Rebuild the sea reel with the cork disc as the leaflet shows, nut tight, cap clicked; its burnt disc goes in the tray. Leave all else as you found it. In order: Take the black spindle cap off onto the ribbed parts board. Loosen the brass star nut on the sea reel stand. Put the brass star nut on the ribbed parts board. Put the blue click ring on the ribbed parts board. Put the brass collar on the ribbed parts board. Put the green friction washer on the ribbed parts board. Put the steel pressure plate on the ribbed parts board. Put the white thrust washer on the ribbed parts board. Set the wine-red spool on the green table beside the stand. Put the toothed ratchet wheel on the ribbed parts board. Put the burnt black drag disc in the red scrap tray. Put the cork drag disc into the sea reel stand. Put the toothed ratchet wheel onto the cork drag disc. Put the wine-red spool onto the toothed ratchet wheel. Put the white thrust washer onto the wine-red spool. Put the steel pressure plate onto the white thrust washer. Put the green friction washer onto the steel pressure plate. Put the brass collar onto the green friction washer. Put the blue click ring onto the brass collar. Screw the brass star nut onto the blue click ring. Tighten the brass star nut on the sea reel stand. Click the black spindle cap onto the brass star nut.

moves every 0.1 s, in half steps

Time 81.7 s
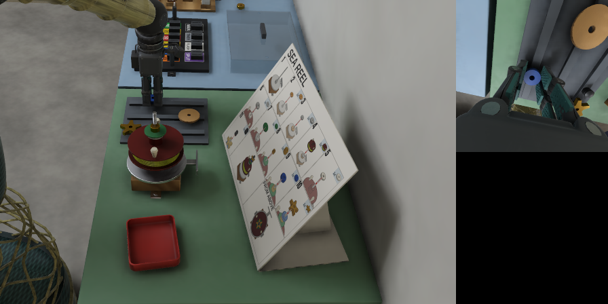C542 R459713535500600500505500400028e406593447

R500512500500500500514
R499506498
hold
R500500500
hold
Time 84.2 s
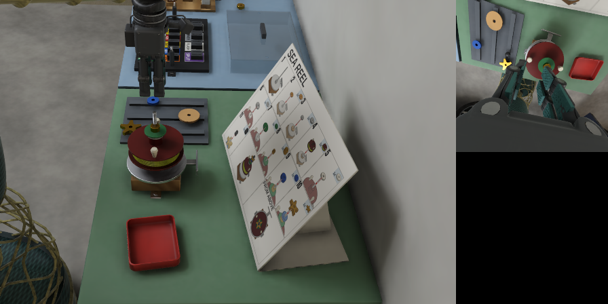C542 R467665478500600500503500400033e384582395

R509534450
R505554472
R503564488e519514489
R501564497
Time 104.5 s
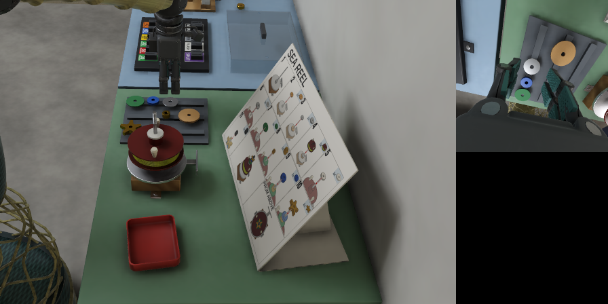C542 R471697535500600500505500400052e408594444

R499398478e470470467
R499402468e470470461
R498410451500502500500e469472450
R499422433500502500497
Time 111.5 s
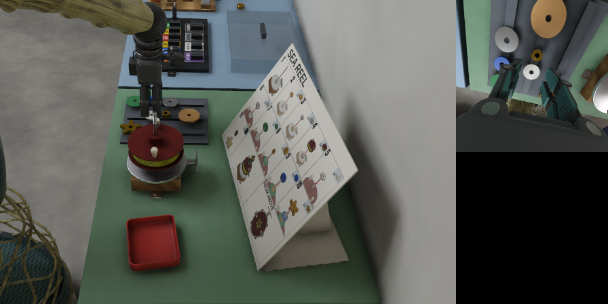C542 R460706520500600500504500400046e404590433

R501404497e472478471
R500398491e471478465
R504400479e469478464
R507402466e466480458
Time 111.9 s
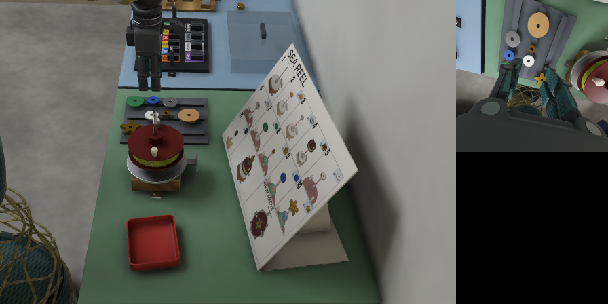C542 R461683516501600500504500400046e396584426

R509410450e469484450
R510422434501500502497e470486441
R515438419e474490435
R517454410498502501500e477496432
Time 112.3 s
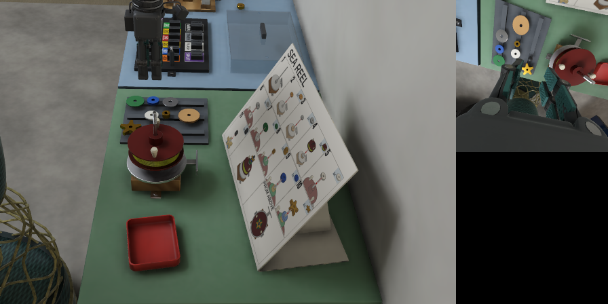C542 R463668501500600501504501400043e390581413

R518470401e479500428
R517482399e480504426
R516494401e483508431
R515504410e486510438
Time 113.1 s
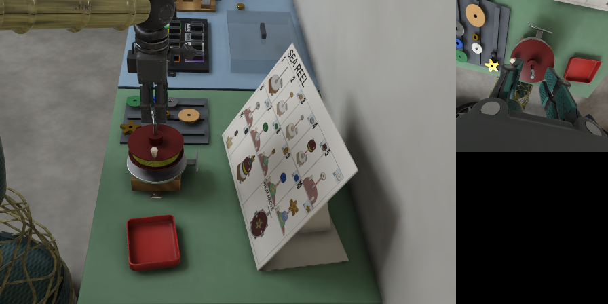C542 R468676470500600500503500400043e386584389

R500582500e527516501
R500572500e525514502
R498554501
R499532503
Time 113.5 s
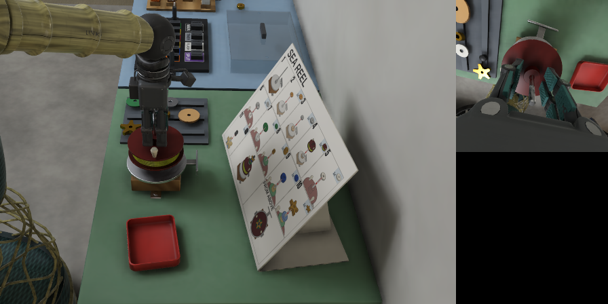C542 R469690470500600500503500400043e391588390

R499514503
hold
R500500500
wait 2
R500500500
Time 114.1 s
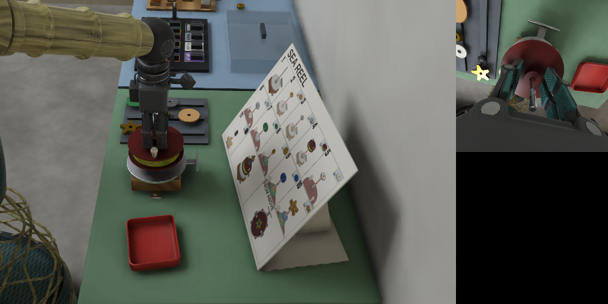C542 R469691470500600500503500400043e392588390

R499500498500500500475
hold
R500500500
hold
R500498500
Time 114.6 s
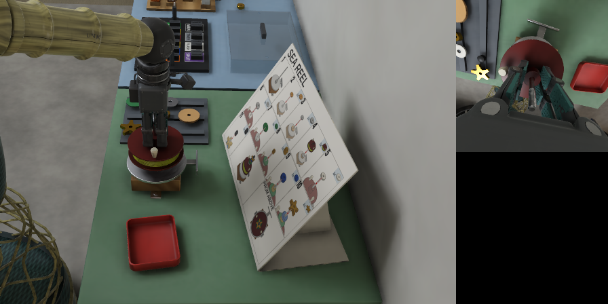C542 R469691470500600500503500400026e392588390

R500488500
R500470500
R500442500
R500418500e473486494
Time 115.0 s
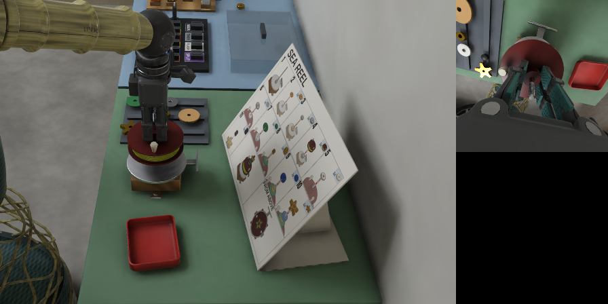C542 R469685470500600500503500400027e389586390

R501398502e471486493
R502392499e471484498
R500392500e472482501
R505400498e476484504
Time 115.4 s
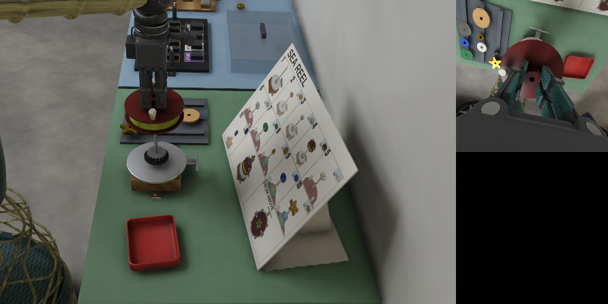C542 R469662470500600500503500400027e383583389

R521430484e492496501
R539460465e508508492
R561492445e523520483
R574510435e534528478
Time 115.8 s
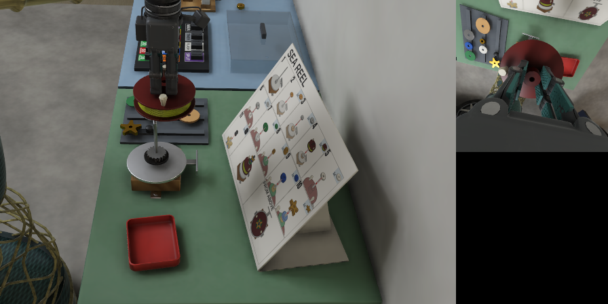C542 R477652462500600500503500400027e384584387

R576530434e539532479
R572546436e539534479
R560566443e539536479
R549582452e537534479
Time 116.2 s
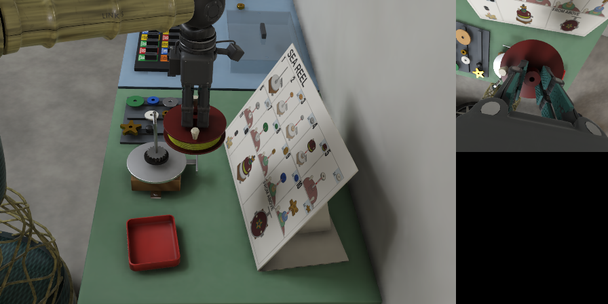C542 R492662448499600500503500400027e393592383

R536594467e533534481
R523602479e532532484
R513606490e530530489
R505606496e529528492
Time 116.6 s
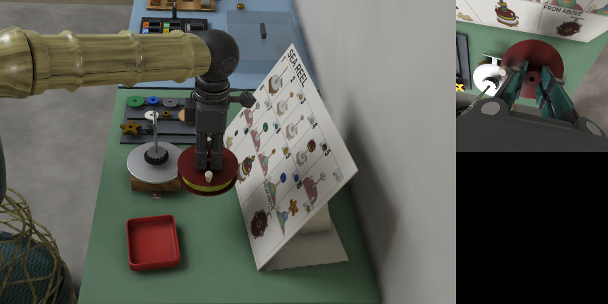C542 R498683443500600500503500400027e400599379

R502602499e528528494
R500590500e526526495
R498564501
R498538501
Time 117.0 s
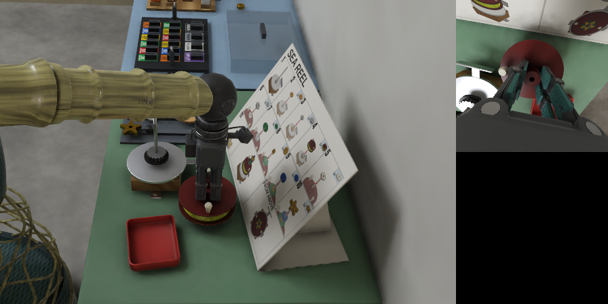C542 R499703442500600500503500400027e406605378

R498514501
hold
hold
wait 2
R498504501
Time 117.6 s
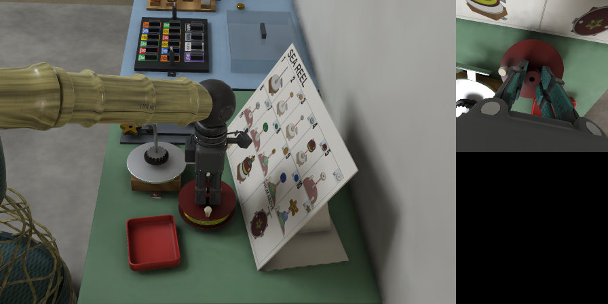C542 R498705442500600500503500400027e406605379

R498512501
R498514501
R500510500500500500516
R500504500
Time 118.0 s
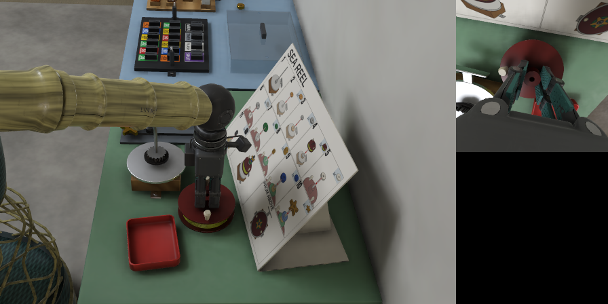C542 R498708442500600500503500400029e407606379

hold
hold
R500498500
R500488500
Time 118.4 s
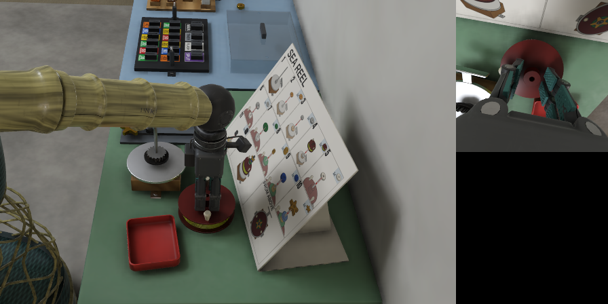C542 R498708442500600500503500400043e407606379

R500472500501500497500
R501446502500500491500e470478491
R499420503500500485500e455466491
R495404504501500478500e442454493
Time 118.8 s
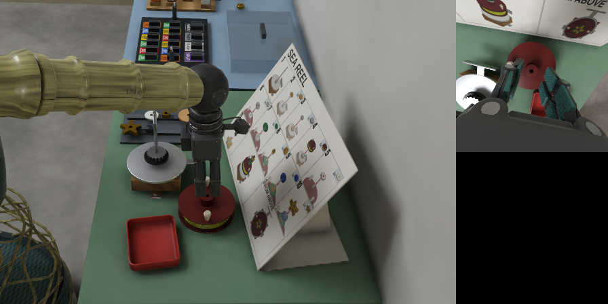C542 R498694443509600500503500400043e401601378

R491398510500500476500e435450496
R482400519500500474500e430448500
R473404529501500471503e423446503
R459414542502500469500e417444510
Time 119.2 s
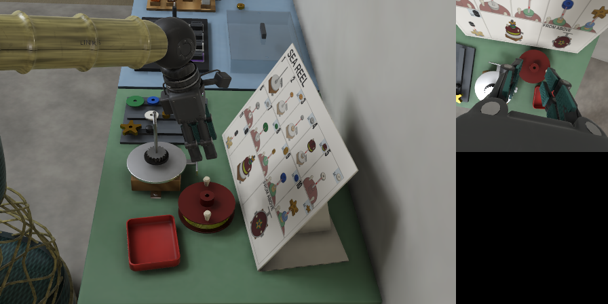C542 R494673447529596501503500400046e386590377

R448426551502500471506e415446520
R439444560501500471500e417446530
R433462567500500474504e419448540
R433480567500500476500e437462530
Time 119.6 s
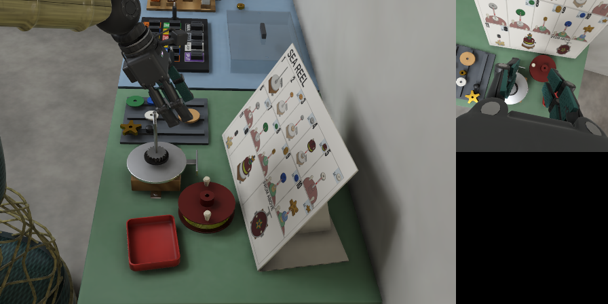C542 R480662461549587501503499400056e367578384

R437496560501500478500e466486502
R454518544503500481500e496506482
R471542528503500486500e521518478
R486566517500500491500e537520484
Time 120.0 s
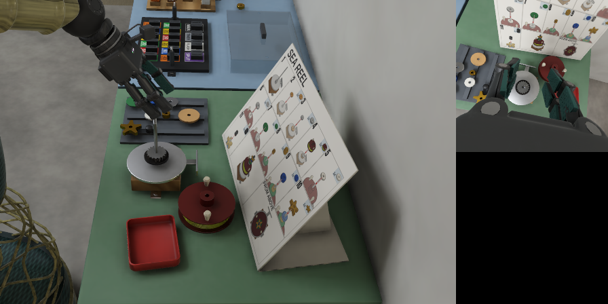C542 R471668470560580501502500400056e365577383

R494580507499498494500e538512503
R498586501e535506520
R500586500e535504526
R500582500e536506528
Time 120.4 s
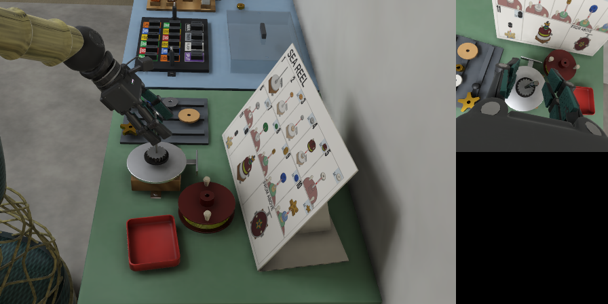C542 R471687470562579502503500400056e373579386

R500574500e535508526
R498554501
R498532501
R498514501
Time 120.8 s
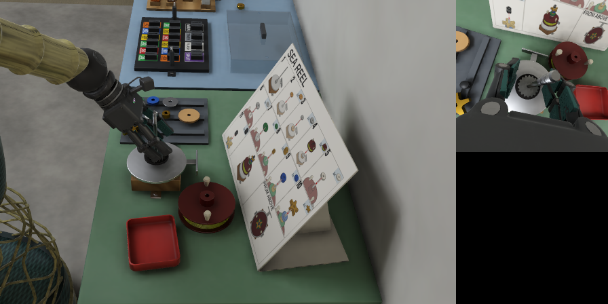C542 R470697470562579502503500400056e379580391

hold
hold
hold
R499504498
R499510498500500500479
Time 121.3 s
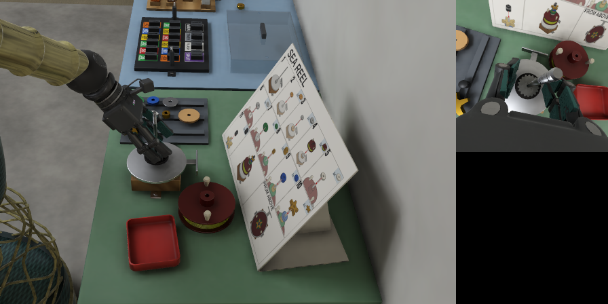C542 R470698470562579502503500400055e379580391

hold
R500502500
hold
R500498500
R500488500
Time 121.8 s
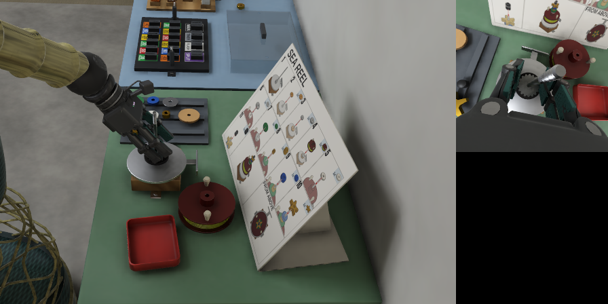C542 R470698470562579502503500400041e380581391

R500472500500500500490
R500448500e472494482
R500426500e464492472
R500406500e458492468
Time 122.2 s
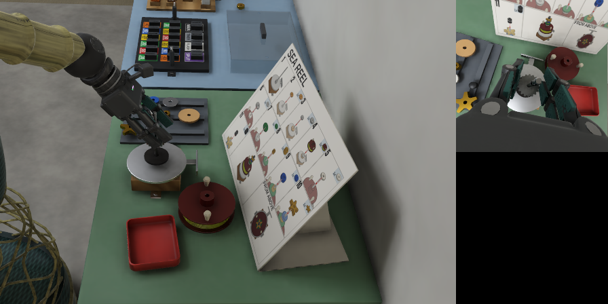C542 R470686470562579502503500400041e374579387

R500396500e458494468
R500394500e461496471
R501398502e465498476
R502416514e488504483
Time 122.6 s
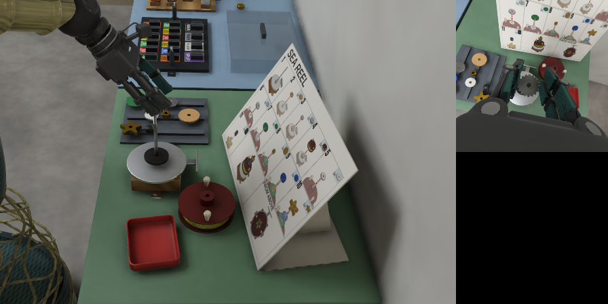C542 R470663470562579502503500400041e365578381

R503436531e519512487
R506470559e536504521
R506500583e538490562
R504524599e538486586
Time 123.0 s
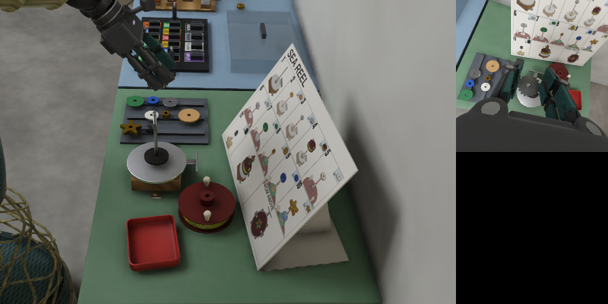C542 R471658484561579502503500400041e371579386

R503542597e539488590
R502562580e539494583
R502576565e539500575
R500590550502498499500e539506568
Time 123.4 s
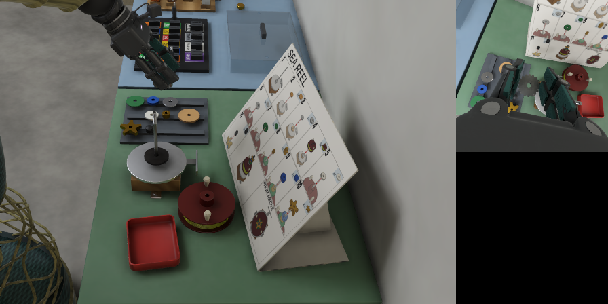C542 R472673501562579502503500400041e380577405

R500598535e536508563
R500602520500498500500e536512556
R500602509e537514549
R499596503e535516546
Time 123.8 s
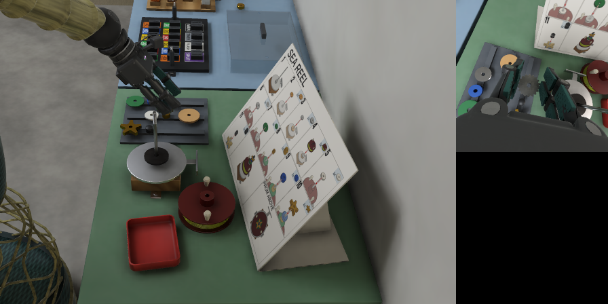C542 R472695505562579502504500400041e388579418

R498586501
R498562501
R498536501
R497516499
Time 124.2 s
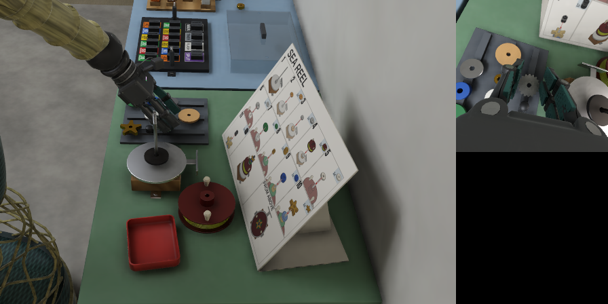C542 R472707506562579502504500400041e393582426

hold
hold
hold
R499506498
R499512498
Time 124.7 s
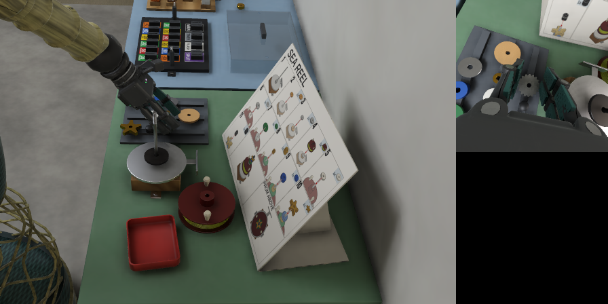C542 R472708505562579502504500400041e393582426

R500514500
R498510501500500500515
R498506501
hold
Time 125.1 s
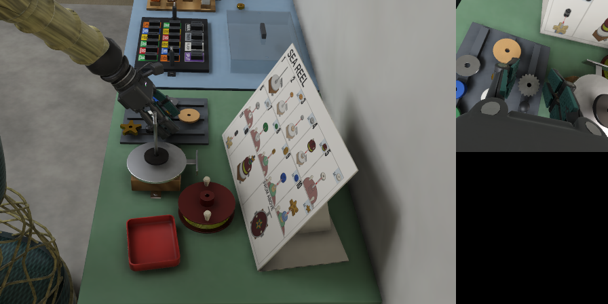C542 R472710505562579502504500400056e394583427

hold
R500498500
R500486500e498500486
R500470500e490496478
R500446500e478486470
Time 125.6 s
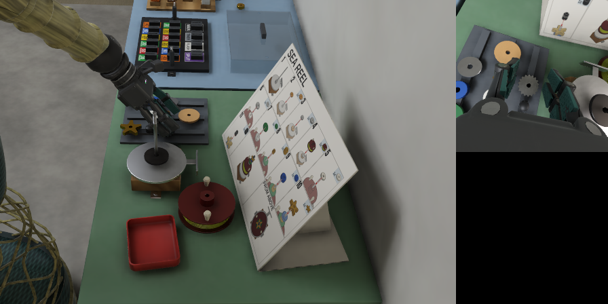C542 R472707505562579502504500400056e393582425

R499420498e466480462
R499404494e461480451
R501398488e461484445
R502398479e460486439
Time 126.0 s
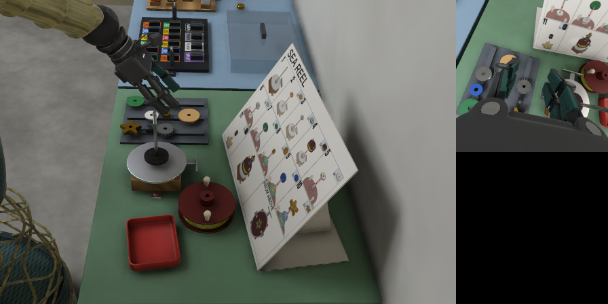C542 R472688504562579502504500400056e385578415

R499400468500500500503e459490433
R497408449e460494424
R497422434500502500500e460498419
R499442418e460504413
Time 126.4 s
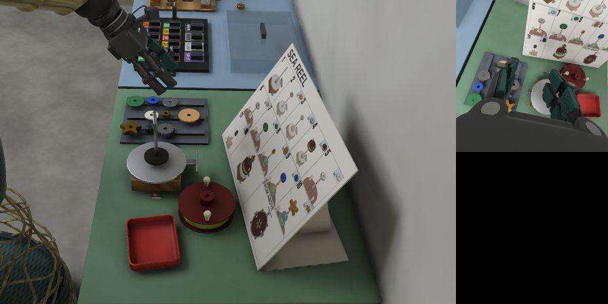C542 R471667493562579502504500400059e376577398

R498462407500502500505e460510413
R497482409e465514419
R497504423e476516434
R499534448
